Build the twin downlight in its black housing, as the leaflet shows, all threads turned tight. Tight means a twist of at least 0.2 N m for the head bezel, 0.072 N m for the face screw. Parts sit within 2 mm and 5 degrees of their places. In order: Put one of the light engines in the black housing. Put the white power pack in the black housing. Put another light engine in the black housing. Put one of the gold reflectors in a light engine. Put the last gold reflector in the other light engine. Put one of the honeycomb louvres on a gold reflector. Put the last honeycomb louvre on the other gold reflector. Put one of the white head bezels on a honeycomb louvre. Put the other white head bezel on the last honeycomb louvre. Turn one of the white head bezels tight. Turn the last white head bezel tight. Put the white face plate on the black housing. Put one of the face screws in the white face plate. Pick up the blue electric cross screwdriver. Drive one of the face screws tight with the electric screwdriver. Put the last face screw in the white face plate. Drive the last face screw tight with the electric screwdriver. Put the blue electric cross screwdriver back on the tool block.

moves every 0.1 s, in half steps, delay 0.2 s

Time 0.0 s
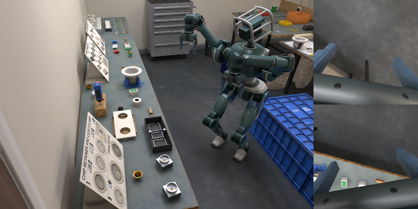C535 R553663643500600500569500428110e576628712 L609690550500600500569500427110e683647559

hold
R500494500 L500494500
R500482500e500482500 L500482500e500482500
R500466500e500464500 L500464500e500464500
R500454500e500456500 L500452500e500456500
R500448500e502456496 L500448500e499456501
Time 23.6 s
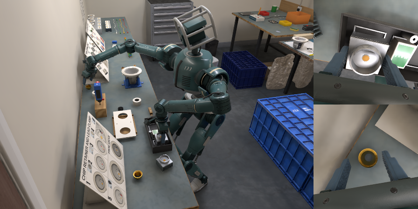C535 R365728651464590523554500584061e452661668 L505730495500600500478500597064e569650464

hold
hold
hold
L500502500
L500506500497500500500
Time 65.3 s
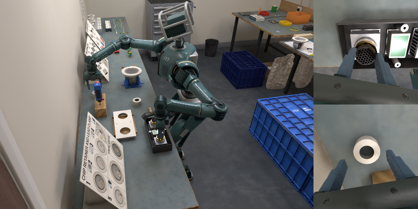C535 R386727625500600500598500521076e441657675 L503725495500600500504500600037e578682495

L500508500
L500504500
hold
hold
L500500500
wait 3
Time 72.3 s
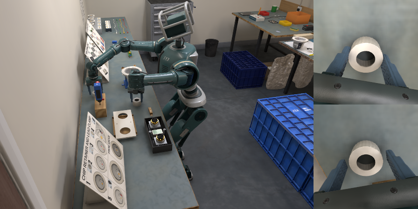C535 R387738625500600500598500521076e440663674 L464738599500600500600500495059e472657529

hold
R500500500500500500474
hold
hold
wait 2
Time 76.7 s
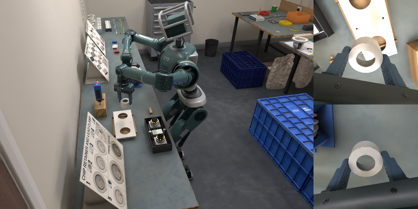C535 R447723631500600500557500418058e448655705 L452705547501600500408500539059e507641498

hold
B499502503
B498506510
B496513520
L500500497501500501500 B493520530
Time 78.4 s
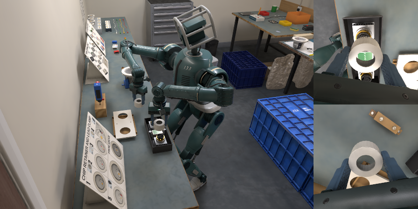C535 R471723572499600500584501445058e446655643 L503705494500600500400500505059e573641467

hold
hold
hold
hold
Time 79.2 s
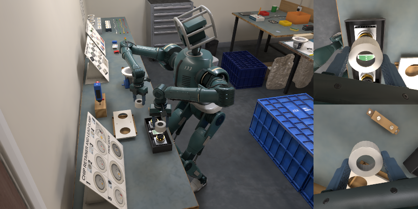C535 R471723572500600500584500446058e446655642 L504709494500600500400500505059e573642467

L501530501
L500510500
hold
hold
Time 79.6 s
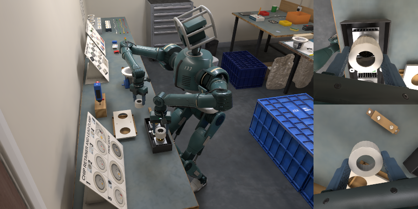C535 R471723572500600500584500446058e446655642 L504719494500600500400500505059e571646465

hold
L500502500
L500508500
L500510500
L499510501
L499510501
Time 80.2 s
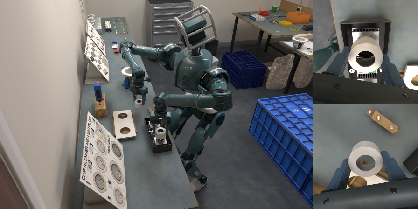C535 R471723572500600500584500446058e446655642 L504720494500600500400500505059e571647465

L499510499
L499510499
L500510500
L501510501
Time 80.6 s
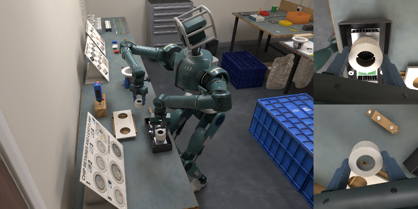C535 R471723572500600500584500446058e446655642 L504722494500600500400500505059e570647465

L500510500
L500510500
L500510500
L500512500
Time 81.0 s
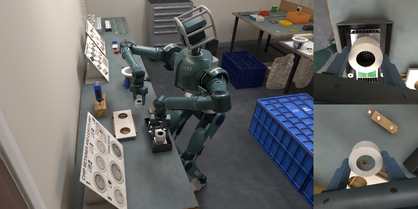C535 R471723572500600500584500446058e446655642 L504724494500600500400500505059e570648465

L500510500
L500506500
hold
hold
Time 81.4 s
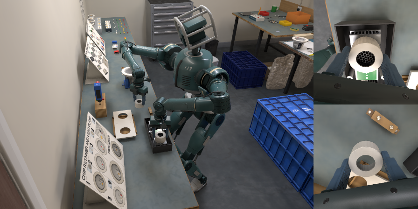C535 R471723572500600500584500446058e446655642 L504726494500600500400500505059e569649465

L500502500500528500500e499496501
L500502500500560500500
L499502499501588499500
L499502499501606499500
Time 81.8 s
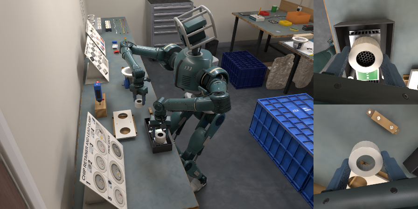C535 R471723572500600500584500446058e446655642 L504726495500600500401500513059e569649465

L500504500501612499500e497504500
L500504500500614500500
L500504500500614500500
L500502500501614499500
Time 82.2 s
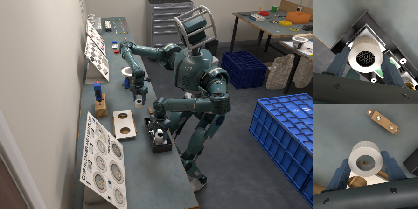C535 R471723572500600500584500446058e446655642 L504726495501600500436500577059e569650465

L500502500500616497500e499502499
L500502500500616500500
L501502499500614500500
L500502500501614499500e497504500
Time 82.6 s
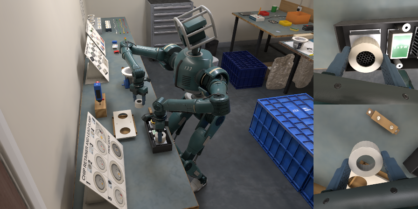C535 R471723572500600500584500446058e446655642 L504726495501600500518500598059e569652464

L501502499501614499500
L501502499501614499500
L501502499501614499500e501506499
L501502499499612499500
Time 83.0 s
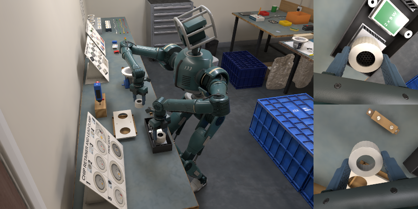C535 R471723572500600500584500446058e446655642 L504727495501600499587500550059e569653464

L501502499499612499500
L500502497500614497500e500500500
L500502497500614497500
L501502499500614497500
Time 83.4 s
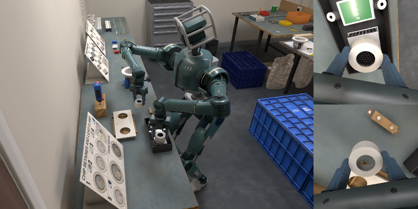C535 R471723572500600500584500446058e446655642 L504727495500600498594500467059e570655464

L501502499500614497500e501500499
L501502499499612499500
L501502499499596499500
L500502497499572499500
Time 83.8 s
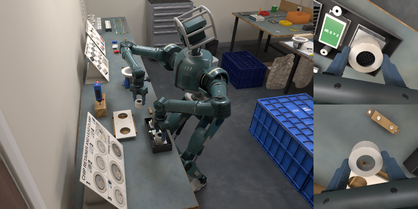C535 R471723572500600500584500446058e446655642 L504727495499600499536499407059e570655463

L500502497499540499500
hold
L499502499499502499500
hold
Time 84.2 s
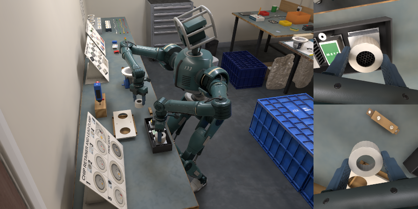C535 R471723572500600500584500446058e446655642 L504727495499600500482499402059e571656463

hold
L500500500500500500500
hold
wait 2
L499502499499470499510
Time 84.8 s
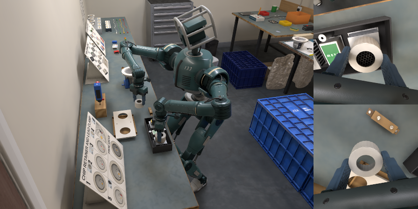C535 R471723572500600500584500446058e446655642 L504727495499600500480500402059e571656463

L499502499499436499500
L500502500499410499500
L500500500499392499500e494492503
L500500500497386500500
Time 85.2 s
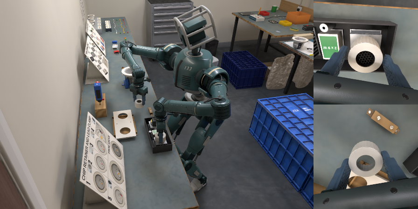C535 R471723572500600500584500446058e446655642 L504727494500600499512499401069e570656463

L499498501499384501500
L501500501500384500500e500496500
L500500500500384500500
L499500501500384500500
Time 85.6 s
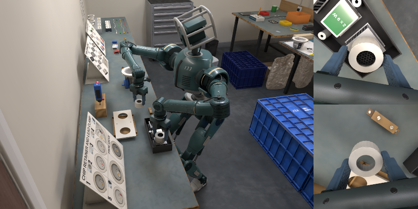C535 R471723572500600500584500446058e446655642 L504727495501600499584499445069e569655464

L500500500500382500500e497494503
L500500500499382501500
L499498501499384501500
L500500500500384500500e503494500
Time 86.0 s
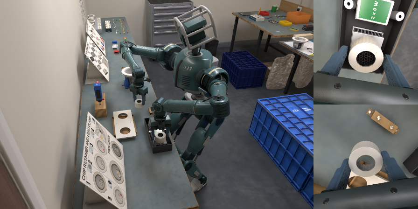C535 R471723572500600500584500446058e446655642 L504727495502600500595498531069e569654464

L500500500500384500500
L500500500497384500500
L500500500497384500500e497492503
L500500500499384501500
